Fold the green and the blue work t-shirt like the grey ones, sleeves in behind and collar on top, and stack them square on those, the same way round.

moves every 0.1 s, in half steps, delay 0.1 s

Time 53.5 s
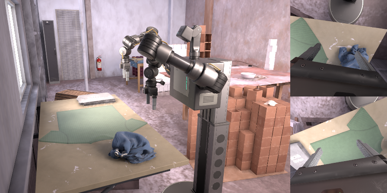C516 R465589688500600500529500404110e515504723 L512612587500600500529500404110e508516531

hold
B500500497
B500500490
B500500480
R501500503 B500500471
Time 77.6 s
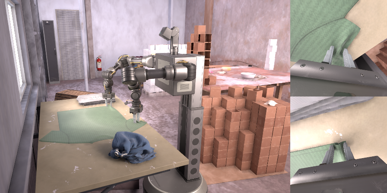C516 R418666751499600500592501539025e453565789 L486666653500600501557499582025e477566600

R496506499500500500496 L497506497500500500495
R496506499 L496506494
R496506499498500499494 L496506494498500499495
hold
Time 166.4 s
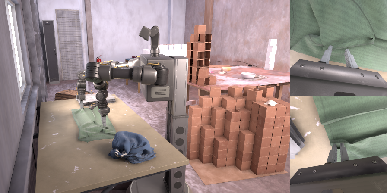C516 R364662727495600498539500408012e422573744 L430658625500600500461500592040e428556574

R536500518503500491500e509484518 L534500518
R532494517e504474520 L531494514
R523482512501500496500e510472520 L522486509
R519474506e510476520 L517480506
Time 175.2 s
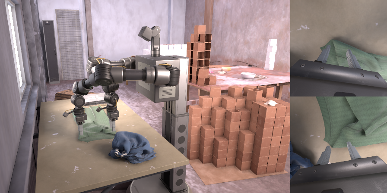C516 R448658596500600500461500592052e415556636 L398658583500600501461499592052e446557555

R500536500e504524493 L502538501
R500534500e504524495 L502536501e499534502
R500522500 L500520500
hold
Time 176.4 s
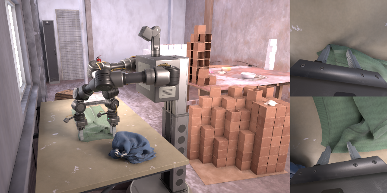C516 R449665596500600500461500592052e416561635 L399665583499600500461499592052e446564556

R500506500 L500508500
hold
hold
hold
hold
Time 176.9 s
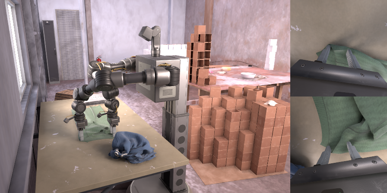C516 R449665596499600500461500592052e416561634 L399665583499600501461499592052e446564556

R500506500
L500508500
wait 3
R500506500501500498494 L500506500499500497494
hold
L500508500
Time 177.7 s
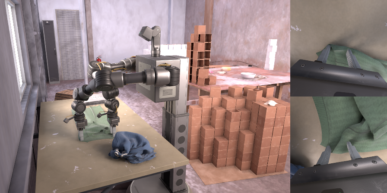C516 R448665596500600501461499592046e416562634 L398665583500600501461499592047e446564556

hold
hold
hold
R501504498498500499494 L503508499498500499494
hold
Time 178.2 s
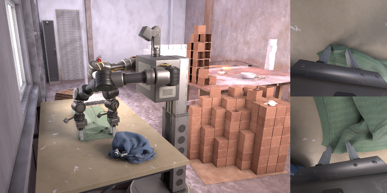C516 R448665596500600501461499592041e416561634 L398665583499600501461499592041e446564556

R501506498
hold
R501506498499500497494 L501508496498500499494
hold
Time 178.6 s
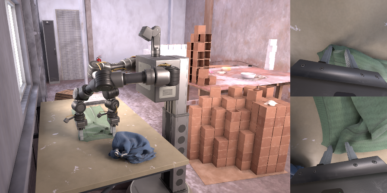C516 R448665596500600501461499592035e416562634 L398665583499600501461499592035e446564556

hold
hold
R501506498498500499494 L503508497499500497494
hold
hold
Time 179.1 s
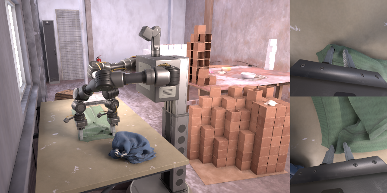C516 R448665596500600500461500592029e416562634 L398665583499600501461499592029e446564556

hold
R501504498499500497494 L501508496498500499494
hold
R499506497500500500500
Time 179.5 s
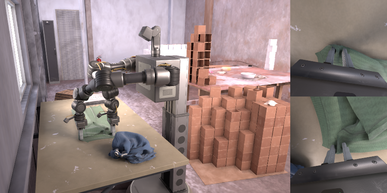C516 R448665596500600500461500592024e416562635 L398665583499600501461499592023e446564556

hold
R501506496498500499493 L503508497501500498494
hold
R501506498
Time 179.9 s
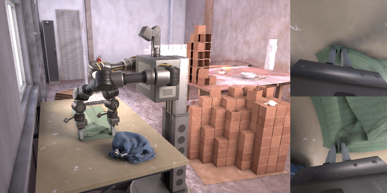C516 R448665596500600500461500592017e416562635 L398665583499600501461498592018e446564556

hold
R501506498500500500494 L501508496498500499493
hold
hold
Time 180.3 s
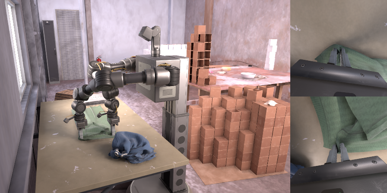C516 R448665596500600500461500592012e416562634 L398665583499600501461499592012e446564556

hold
R501506498501500498495 L501508496498500499496
hold
hold
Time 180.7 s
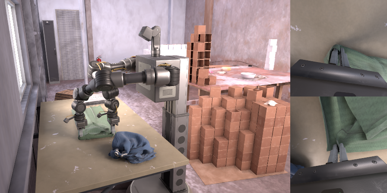C516 R449665596500600500461500592007e416562634 L398665583499600501461499592007e446564556

L503508499
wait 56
R501480496498500499500 L506484494499502496500
R505456491 L510458489
R508444488 L509446484499500497495
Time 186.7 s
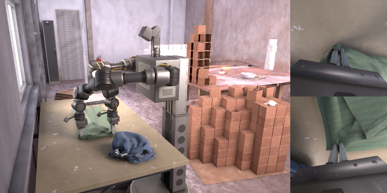C516 R449661595500600500461500592007e416558635 L399661582500600500462500592006e446561554

R511440487 L514444484
R510442489 L512446483500500500500
R508444490 L510448482
R507446492 L509450486
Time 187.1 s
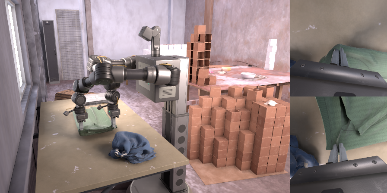C516 R451648592500600499461500592007e417549634 L402649578500600500462500592003e448551548

R506448494 L506450487
R504448493 L506450489
R504448493e509456503 L507450492
R506448494 L508450490
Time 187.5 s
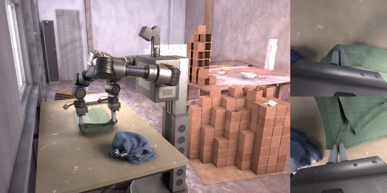C516 R452636591500600499461501592007e419540635 L403638576501600500462500592003e450543544

R506446496 L506450489
R503446499 L504450493
R501448503 L503452499
R501448504 L501450503
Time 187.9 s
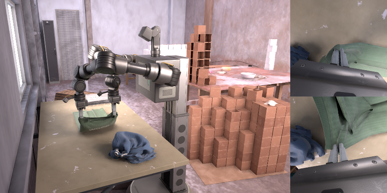C516 R452625590500600499461501592007e420531637 L404627574501600500462500592003e452536542

R501448504 L502450501e511460504
R501448504 L503450499
R501448504 L502450501
R499452510 L500454506
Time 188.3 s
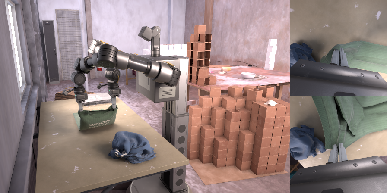C516 R452613591500600499461501592007e421523641 L405616574501600500462500592003e455528543

R497458516 L498460512
R494460519 L495462515
R494458519 L495462515
R496458520e503464530 L495462515
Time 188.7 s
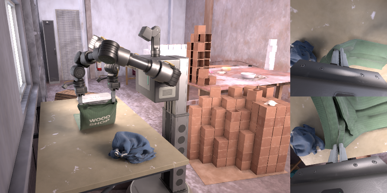C516 R451604595500600499461501592007e421517646 L404608577501600500462500592003e456523547

R496458520e510454533 L497464516
R490466530e507454542 L494470525e504476533
R486474542e496466549 L489476539e501476547
R484478549e489478553 L486480544e496486549
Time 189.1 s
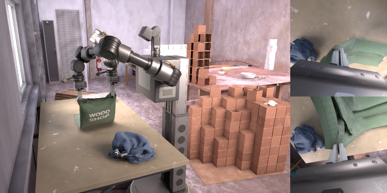C516 R449596601500600500461500592007e422508655 L402601582501600500462500592003e456518554

R482480549 L484484541e496494545
R489488528 L490492524
hold
R503500497
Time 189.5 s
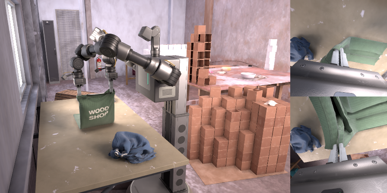C516 R446593609500600499461501592007e420506662 L400599589501600500462501592003e456517561

hold
hold
L501498504
R501498504
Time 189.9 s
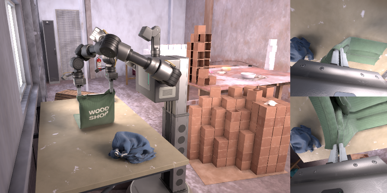C516 R447593608500600500461500592007e420506662 L400599588501600500462500592003e456517560

R501498503
L501500498
hold
hold
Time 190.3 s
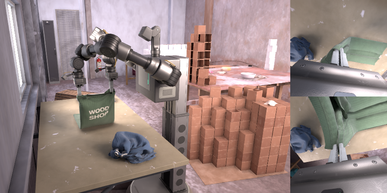C516 R447593608500600500461500592007e420506662 L400599588501600500462500592003e456517560

hold
hold
R502500501
hold
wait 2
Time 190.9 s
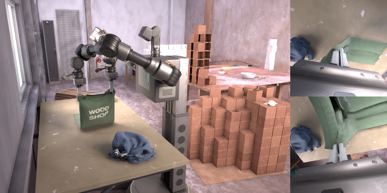C516 R447593609500600500461500592007e420506662 L400599588501600500462501592003e456517560

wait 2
R501498504 L499498504
R496496524 L494496523
R493496546 L489492547
R491494560 L486490561499500502500
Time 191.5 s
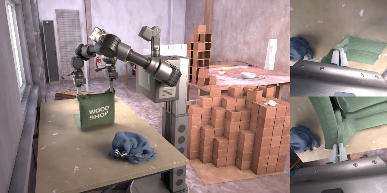C516 R446593613500600500461500592007e418505667 L399598593501600500461500592003e455518566

R491494558 L486490561
R495496534 L493494535
hold
hold
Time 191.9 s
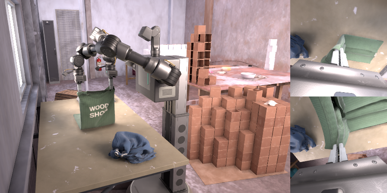C516 R445592622500600499461501592007e416505675 L397597602500600499462501592003e454518574

hold
hold
R501500504500502500500
L500498506
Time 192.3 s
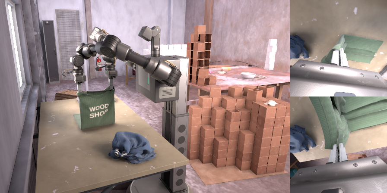C516 R445592621500600500461500592007e416505674 L397597601500600500461500592003e454518573

L501498504
hold
hold
L500500500
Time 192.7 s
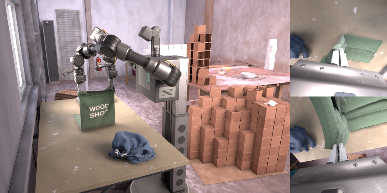C516 R445592621500600500462500592007e417505674 L397597601500600500462500592003e454518574

hold
hold
R501498498500498500500 L501500496 B500500498
R501498496 L503500492500498500500 B500500496
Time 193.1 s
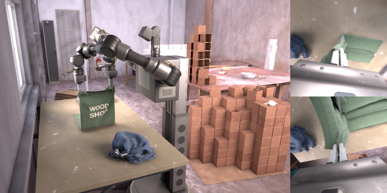C516 R445592621500600500461500592007e417505674 L397597601500600500462500592003e454518574

R502500494 L503500492 B500500493
R502500494500498500500 L503500492500498500500 B500500490
R503500492 L504498489500498500500 B500500487
R503500491500496500500 L505498485500496500500 B500500485
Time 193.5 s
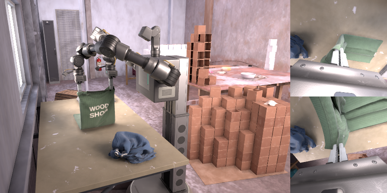C516 R444592622500600500463500593007e418505676 L397597603500600500463500593003e453518574

R502500486500494500500 L505500478500494500500 B500500483
R504498482500494500500 L507500473500494500500 B500500482
R504498480500494500500 L509500467500494500500 B500500481
R506500477500494500500 L509498465500492500500 B500500480
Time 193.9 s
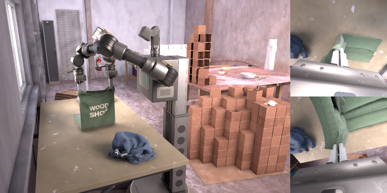C516 R444592623500600500464500593007e421505679 L396597605500600500464500593003e449517572

R506500477500492500500 L510498463500492500500 B500500478
R506500477500492500500 L511500461500492500500 B500500477
R504500474500492500500 L511500461500492500500 B500500477
R505500472501490498500 L511500459500492500500 B500500477
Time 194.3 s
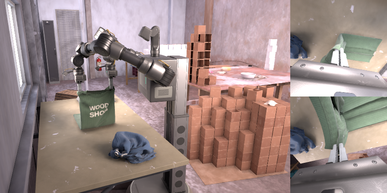C516 R444592624500600500465500594007e425505681 L396597606500600500464500593003e445516568

R507500473501490498500e510494476 L511498455500490500500 B500500478
R505498472500492500500 L511498455500490500500 B500500478
R505498472499492502500 L512498458500492500500 B500500479
R507498473498492499500 L511500459500492500500 B500500479
